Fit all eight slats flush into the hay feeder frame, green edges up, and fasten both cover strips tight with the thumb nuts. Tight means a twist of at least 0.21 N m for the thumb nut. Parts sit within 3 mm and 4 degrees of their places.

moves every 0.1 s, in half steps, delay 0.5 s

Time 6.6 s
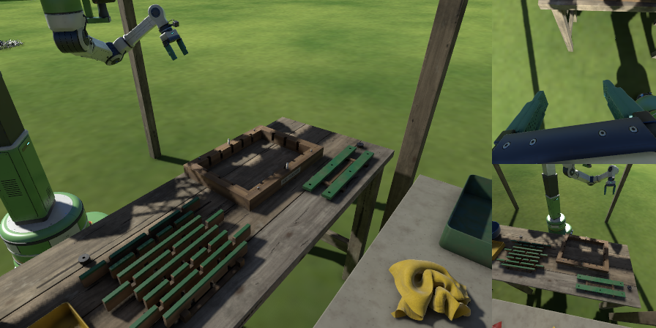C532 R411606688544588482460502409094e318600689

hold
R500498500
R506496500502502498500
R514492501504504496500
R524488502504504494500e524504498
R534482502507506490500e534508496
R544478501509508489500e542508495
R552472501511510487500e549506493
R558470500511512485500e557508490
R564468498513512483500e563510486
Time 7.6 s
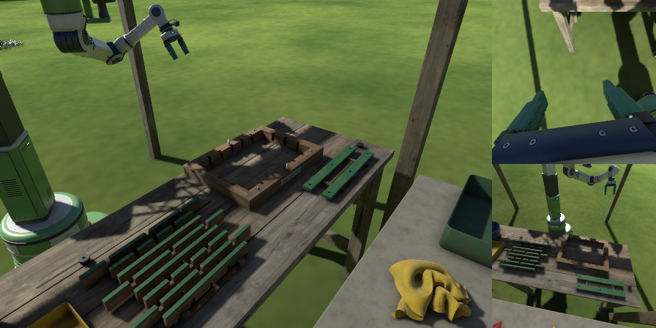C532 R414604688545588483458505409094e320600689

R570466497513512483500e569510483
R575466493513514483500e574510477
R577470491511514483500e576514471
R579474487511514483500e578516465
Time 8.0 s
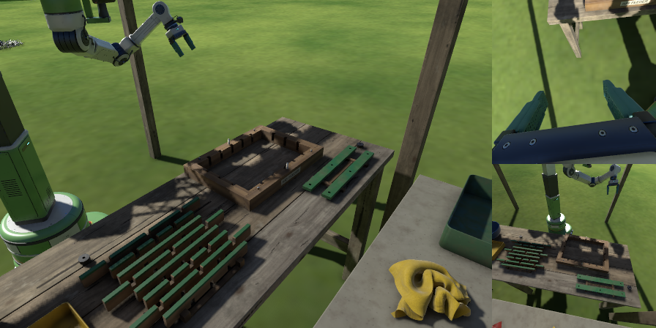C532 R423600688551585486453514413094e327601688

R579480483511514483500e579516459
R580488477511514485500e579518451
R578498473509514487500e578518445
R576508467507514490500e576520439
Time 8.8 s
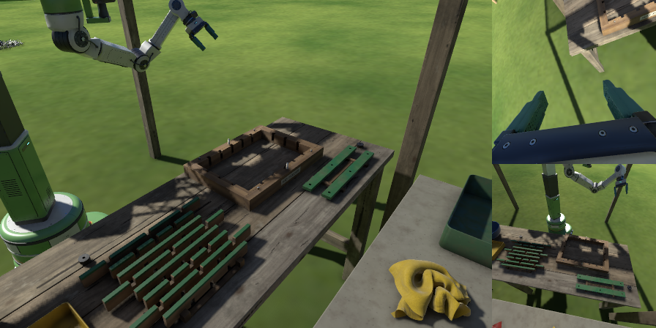C532 R456590683567572485442540429094e362607673

R557566434502518502500e549522423
R549572429502518504500e541520423
R541578425502520506500e535520422
R535582420501520508500e529518426
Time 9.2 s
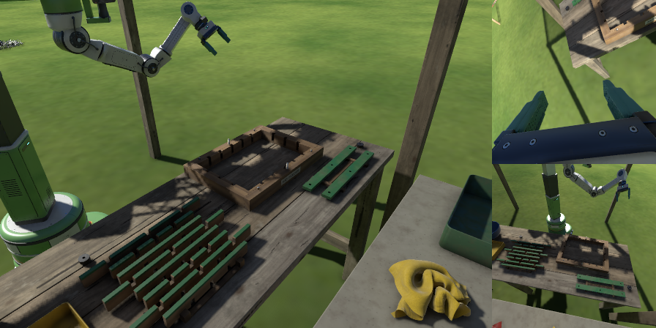C532 R470594675568570480437544436094e373609662

R528584418501520510500e523518429
R519580419501520510500e518518433
R513580421501520510500e514516439
R507574424501518508500e510516445
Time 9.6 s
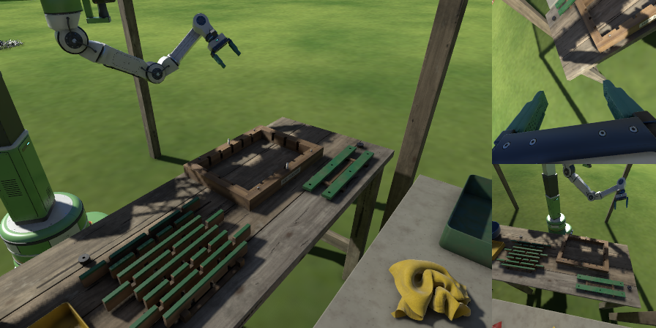C532 R481608662564572472428543446094e383614646

R503566430499518508500e505512450
R498558440499516508500e503510458
R495548448500514506500e502508464
R495538458502510506500e500508472
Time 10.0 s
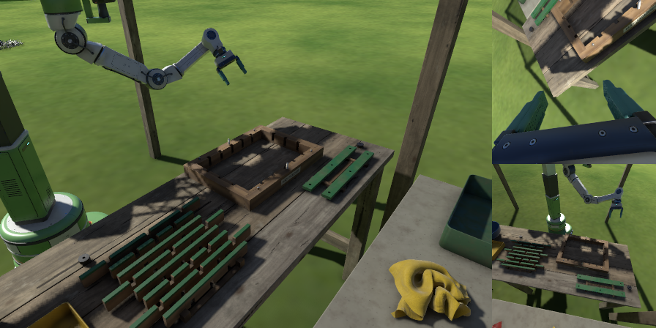C532 R487628643552577463416537460094e389618628

R496528470502508504500e499506480
R497518482500504502500e501504488
hold
hold
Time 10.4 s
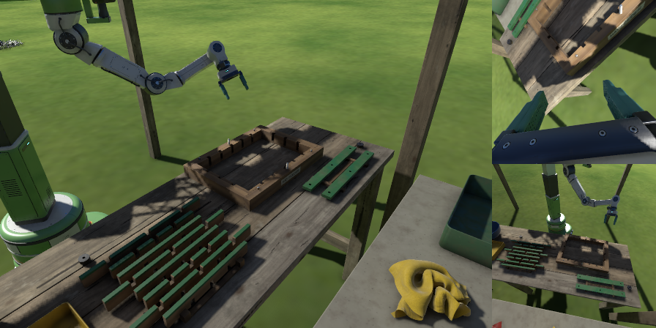C532 R487641630543579457410532470094e390621619

hold
hold
hold
hold
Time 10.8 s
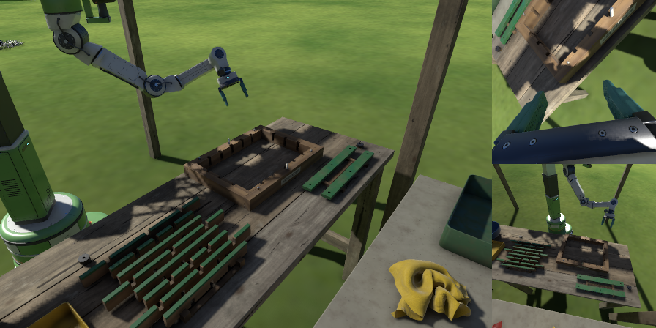C532 R486645625540580456409531473094e390622616

hold
R500498500
R502494500
R506484500502500498500
R514474501502498496500e513486487
R520462499502496494500e520478475
R524450498503496492500e526472470
R526442496503496492500e528466464
R529438492501494492500e531462458
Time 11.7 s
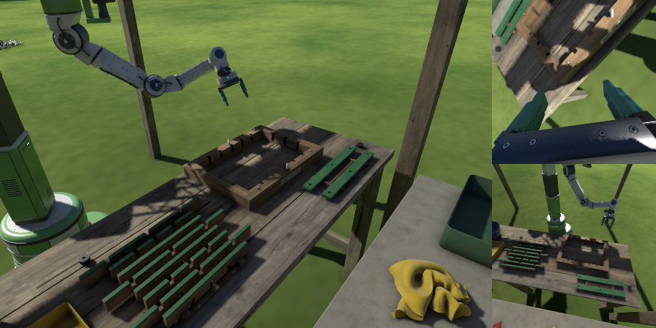C532 R486645625540580456409531473094e390621616

R527438484500492494500e529456450
R524442478498492496500e528452442
R518448467494494498500e526448434
R511460459492496499500e523446427
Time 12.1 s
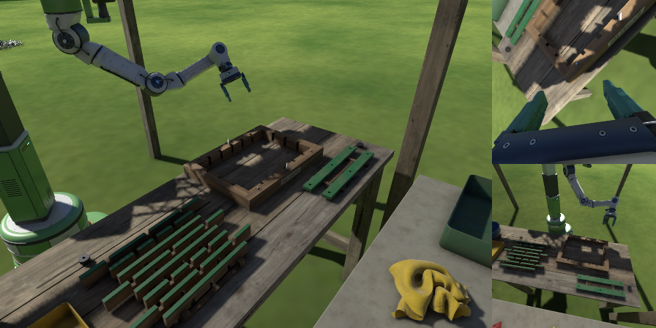C532 R490638625544579458411535472094e394617612

R504472444490498503500e517444421
R497484432487500507500e511442419
R487496417485502511500e505444418
R478506404483506515500e499440418
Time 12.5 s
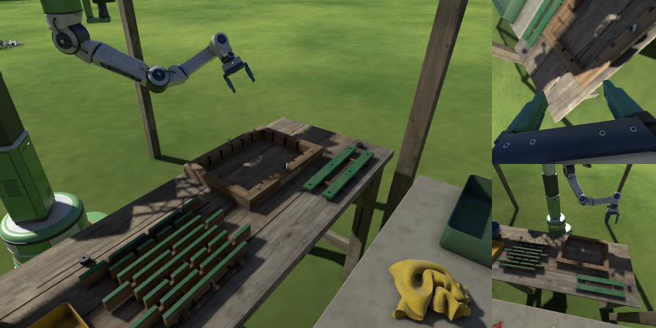C532 R496625622550577460414539467094e400608602

R471516394483508517500e495444422
R465522389483510519500e489446425
R459524387485512519500e488450433
R455522391485514519500e482454439
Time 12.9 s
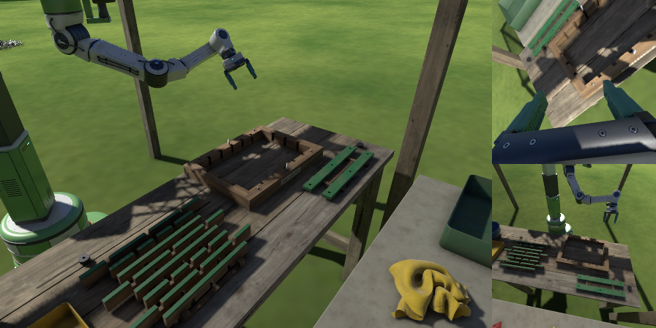C532 R497619611549574455414534463094e404597586

R453520399487514517500e485460449
R456518411489514515500e483470457
R463514427491512511500e486476467
R473508450493510508500e493482482
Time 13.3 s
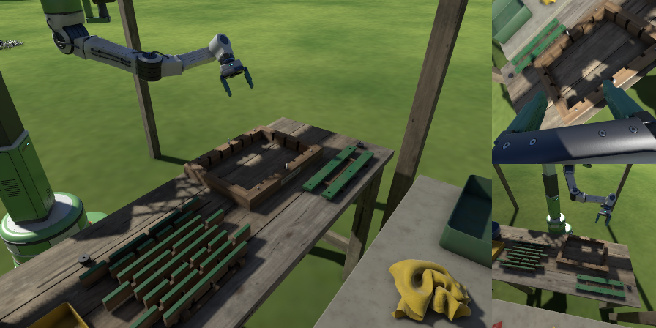C532 R491622590538573443409519464094e403585570

R484504473e495490488
R493502489500502502500e500494496
R498500498500500502500e500498500
hold
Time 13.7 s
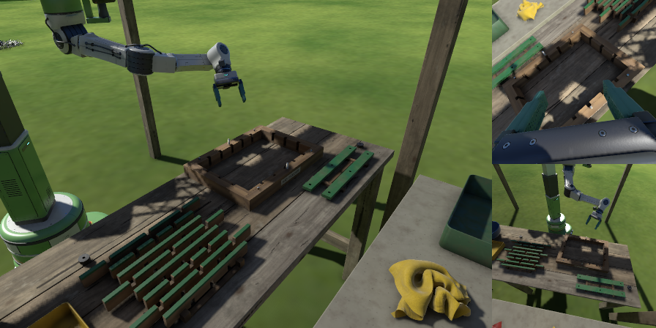C532 R482627569523570433404505472094e399577558

hold
hold
B501500499
B503502495
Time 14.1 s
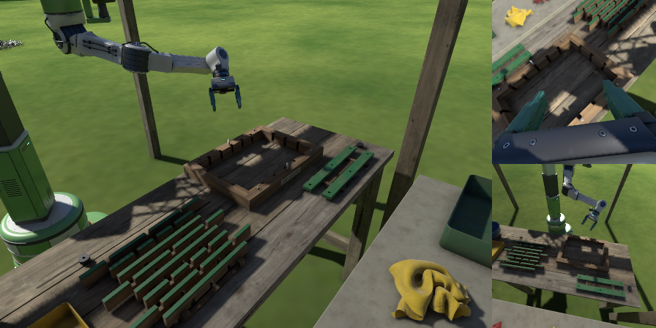C532 R478628561517569430403500477094e397574555

B507504489
B511506483
B515508477
B519509471
B522511466
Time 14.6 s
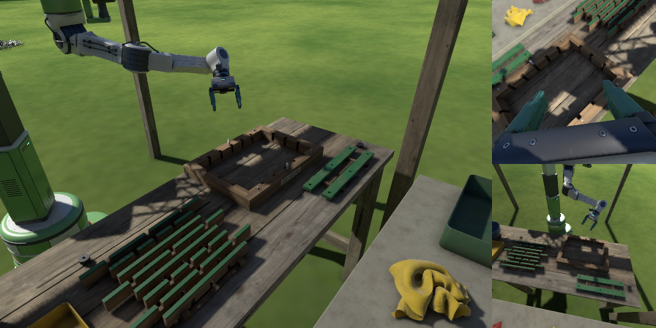C532 R478628561517569430403500476094e398574555

B525513462
B528514457
R500500500 B531515453
B534516450
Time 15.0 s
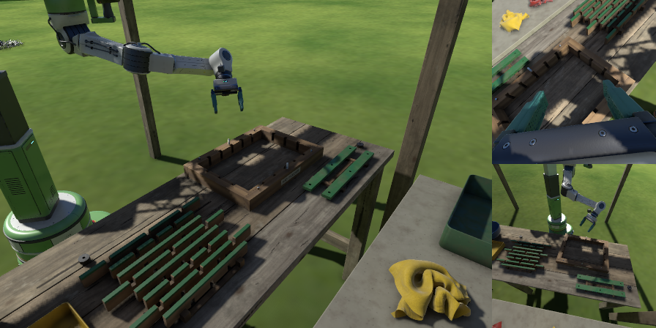C532 R481628551513569429402500482094e401574548

B535517447
B537517444
B538518442
B539518442
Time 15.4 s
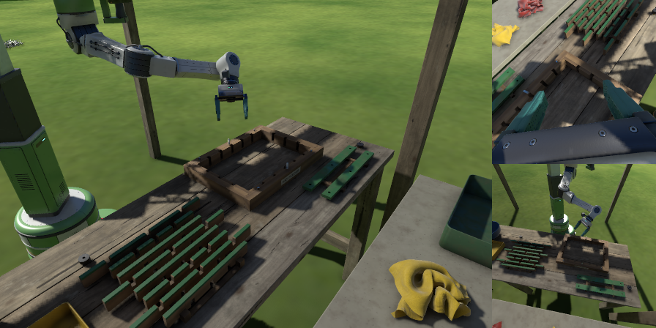C532 R485628532505569428400500493094e404574539

B539518441
B539518441
B539518441
B538518443
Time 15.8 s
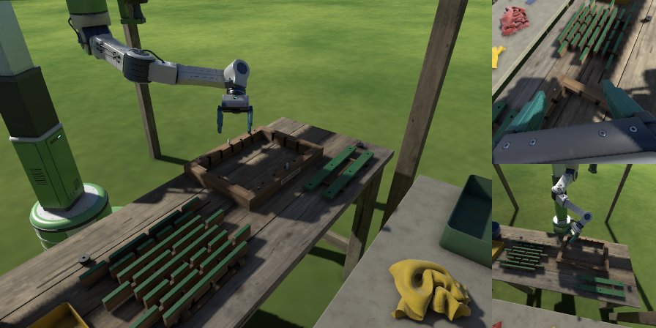C532 R486628503494569428400500509094e409574523

B537518444
B535517447
B533516450
B530515454
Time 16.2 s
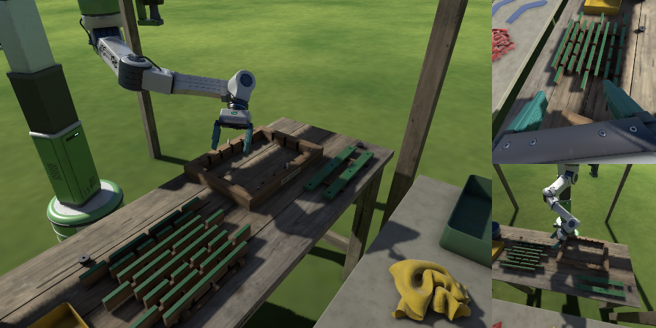C532 R483628470481569430404500527094e410574504

B528513457
B525512462
B522511467
B518509472
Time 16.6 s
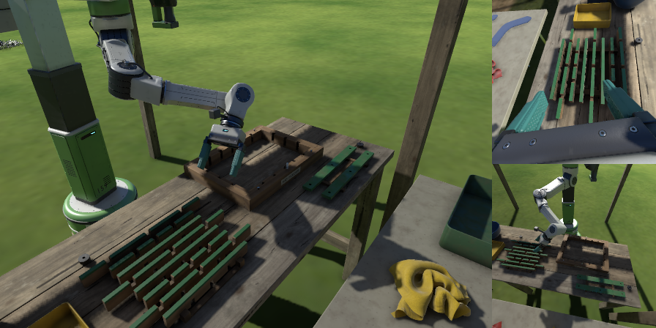C532 R475628440469569435410500543094e408574486

B515507477
B511506483
B507504489
hold
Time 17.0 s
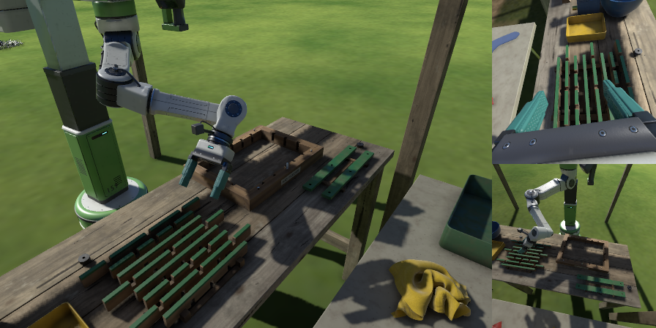C532 R465628418461569439416500554094e405574473

hold
hold
hold
R498532498500500500460
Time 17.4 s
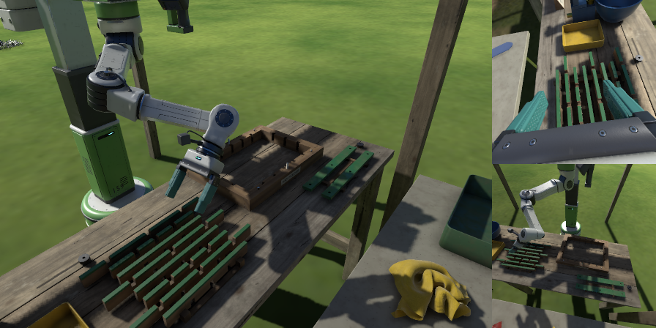C532 R458628407457569442420500560094e402574465

R494564494500502500460
R493590491500502500460
R493594491
R493602491500502500460e513550517
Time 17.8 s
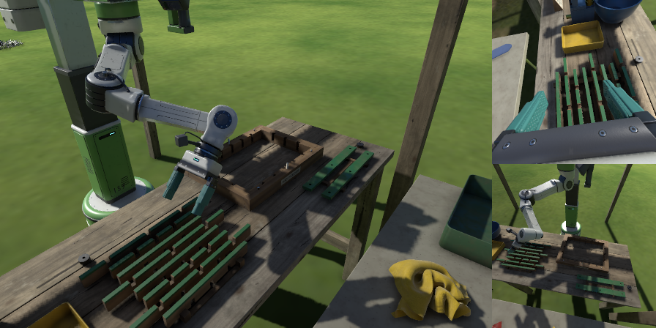C532 R457628406456569443421500561094e402574465

R493598491500502500460e519548517
R494582494500500500460e519542515
R496562496498500500460e513534515
R498534498
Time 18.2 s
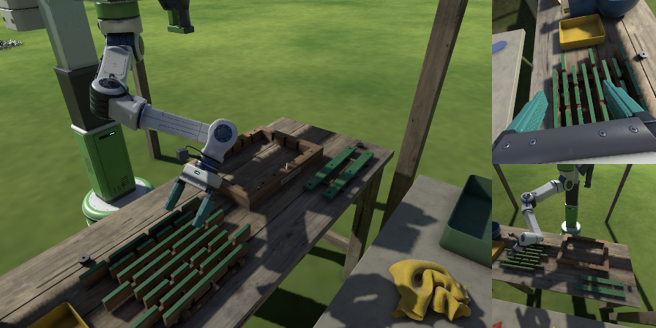C532 R456639405455569443421500562091e403581466

R498512500
hold
hold
hold
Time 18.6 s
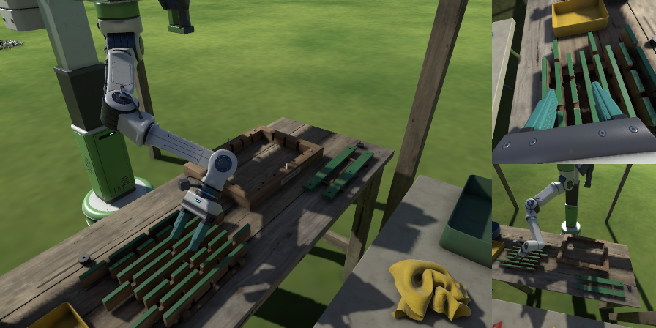C532 R455659403455569444422499562055e407591469

R506504498
R510514497502498500500
R508540499
R502560498500500500500
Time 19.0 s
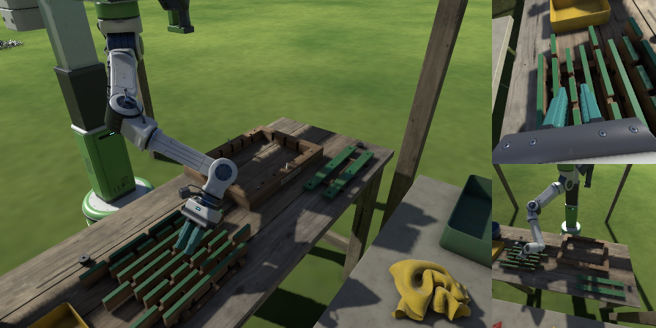C532 R454664403455569443422500562024e408594470

R500560500
R500544500
R500522500
R500508502
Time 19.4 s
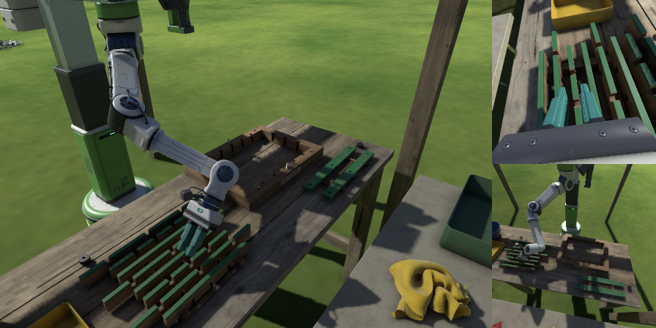C532 R456666402455569443421500562024e410594471

hold
R500500500500500500476
R500498500
hold
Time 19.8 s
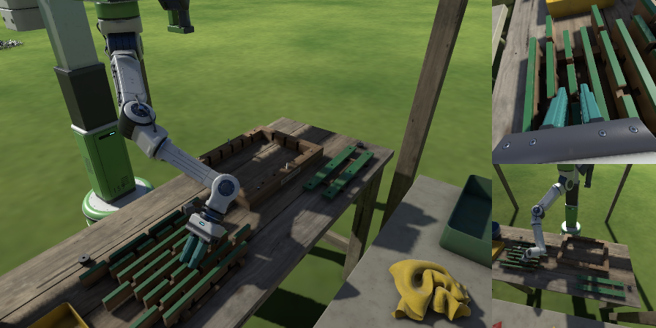C532 R456677402455569443422500562024e415601475

hold
hold
hold
hold
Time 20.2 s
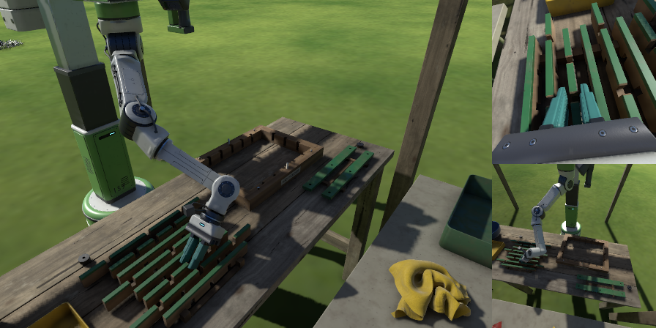C532 R456678402455569443422500562024e415602476

hold
hold
hold
R498472500
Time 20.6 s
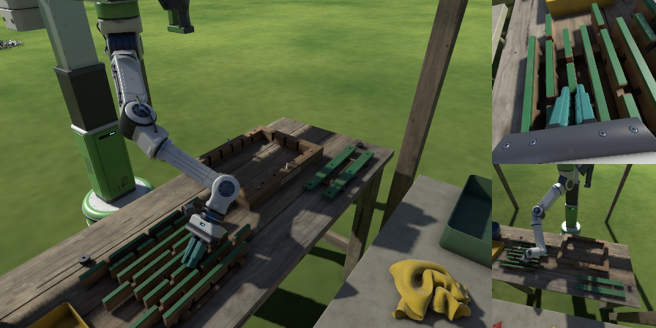C532 R456677402455569443422500562012e415602475

R500440502500498500500e472460474
R503410508500492498500
R512404525500484500500
R523422552500478500500
R533448578502474500500
R540474595502472500500e474486492
R541486601500472500500e490490495
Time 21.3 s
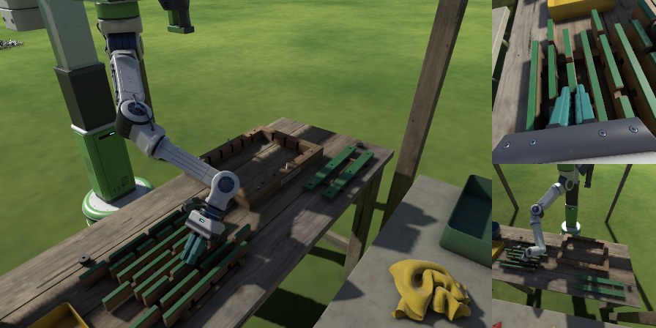C532 R456672403455569443421500562012e412598473

R543496603500472500500
R543500603502472500500
R545502605502472500500
R543500605500472500500
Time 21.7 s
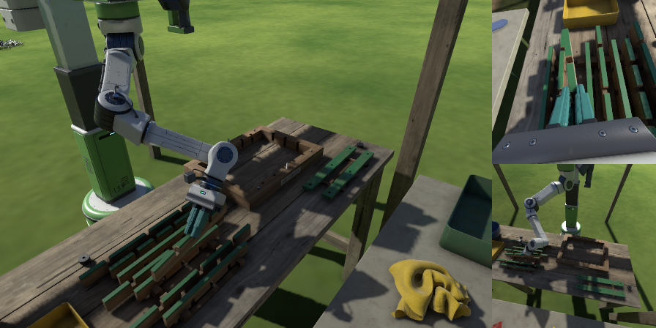C532 R461656415467570437412500547012e400589467

R543500603500472500500
R543500603502472500500e534506508
R543500605502472500500e540502509
R543498605500472500500
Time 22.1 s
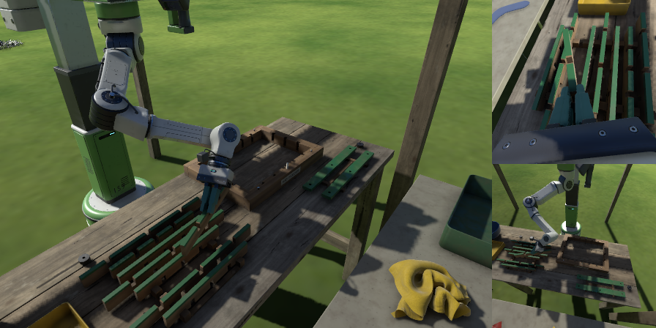C532 R469655434478570432405500530012e400589467

R543500605500472500500
R541500605502472500500
R543500605502472500500
R543498603500472500500
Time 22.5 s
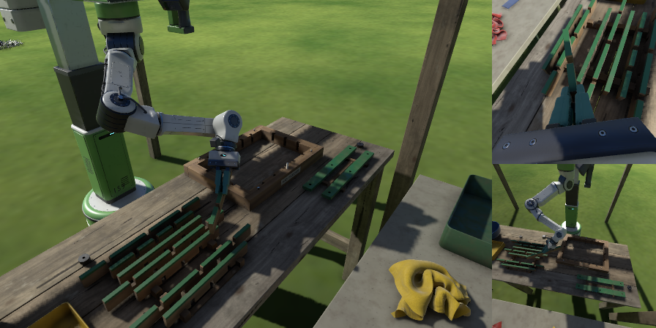C532 R478655455493570429401500510012e405591469

R543500605500472500500
R541500607502472500500
R541500607502472500500
R543498605500470500500e566502538
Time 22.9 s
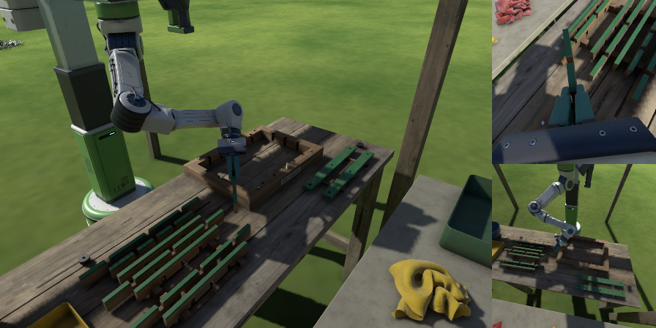C532 R487655477507571430401500490012e415593472

R543498605500470500500e565500540
R541500607502472500500e565500544
R541500607502472500500e563506550
R541498607500472500500e561504552
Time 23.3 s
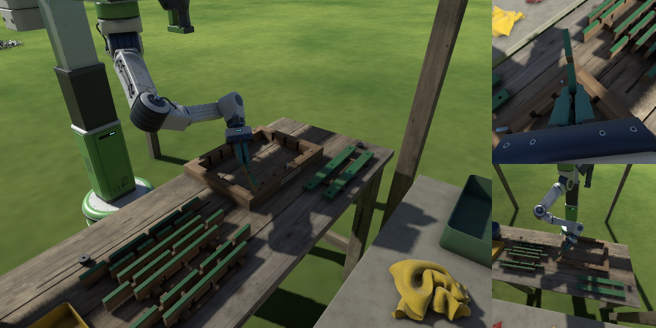C532 R496655499521571433405500470012e427596478

R541500607500472500500
R541502607502472500500
R539514603502472500500
R534526592500472500500
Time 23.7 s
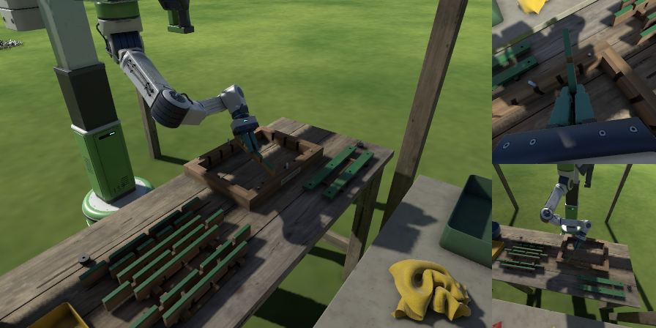C532 R505655522534571439413500451012e441596486

R520538557500482500500
R509542521
R500530500
hold
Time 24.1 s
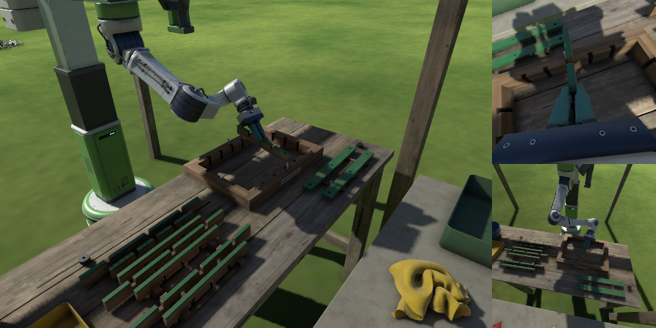C532 R515655547547572449426500433012e456598501

hold
R500498500
hold
hold
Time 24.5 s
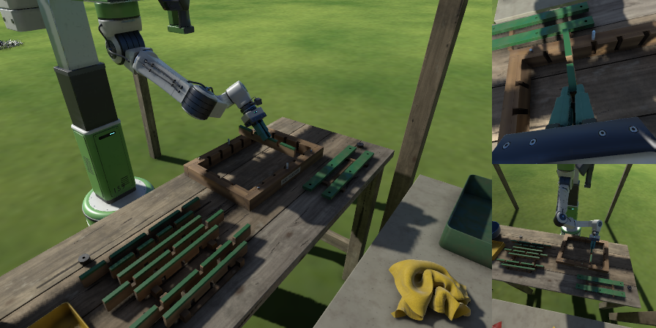C532 R519663556552572454434500425012e458601507

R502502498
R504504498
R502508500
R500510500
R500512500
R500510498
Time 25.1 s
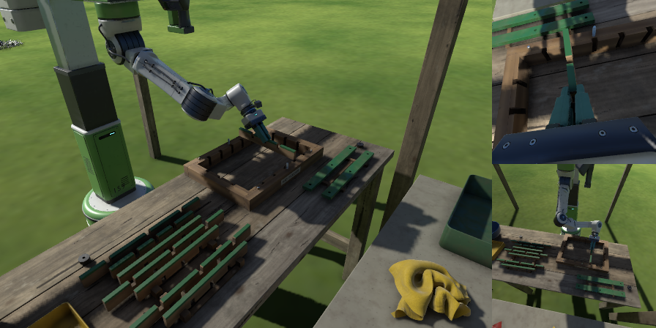C532 R519664557552572454434500425012e458601507

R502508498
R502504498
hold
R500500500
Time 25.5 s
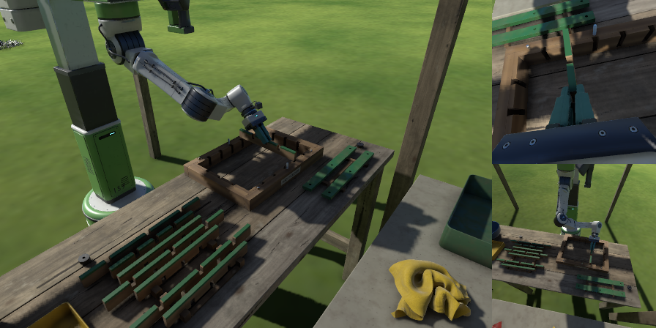C532 R519665556552572454434500425012e458602507

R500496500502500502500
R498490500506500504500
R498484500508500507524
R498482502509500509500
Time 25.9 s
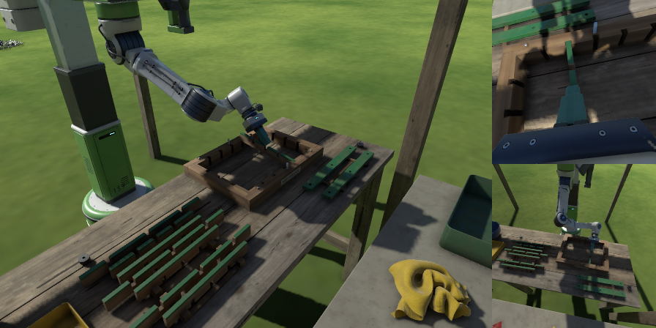C532 R520667556552572454433500425000e458602507

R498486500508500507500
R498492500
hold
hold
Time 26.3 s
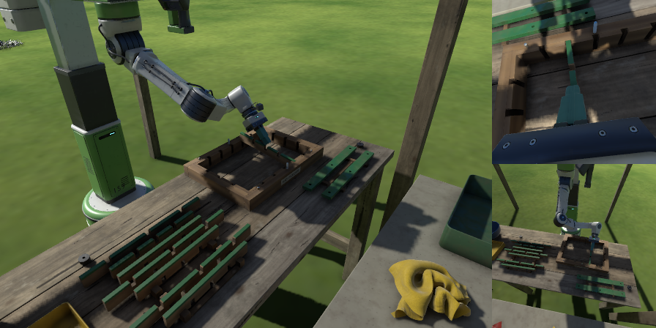C532 R519666556550574456433500425000e458602506

hold
hold
hold
R500518498500500502500
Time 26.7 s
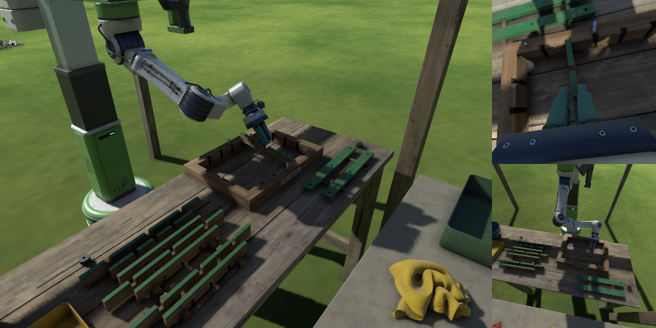C532 R519664556548578459434501425022e457600504

R502538498
R502544500
R500536500
R498520500
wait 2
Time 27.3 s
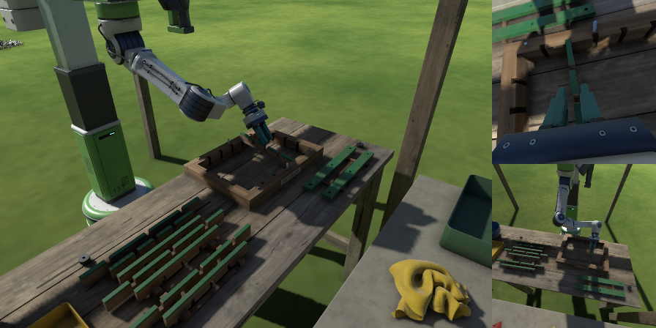C532 R519665556547578459433501425024e457601505

R500500500500500500476
hold
hold
hold
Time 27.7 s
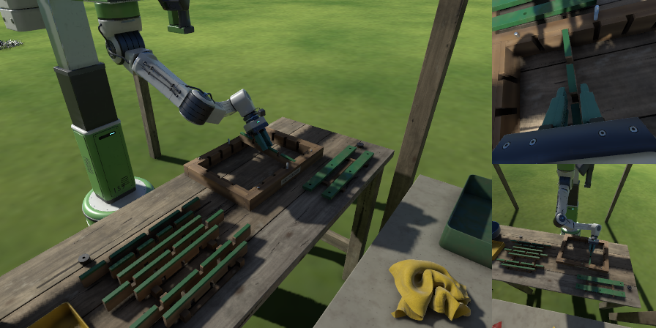C532 R519672556547578459433500425024e456604506

hold
hold
hold
hold
R500482500496500496500
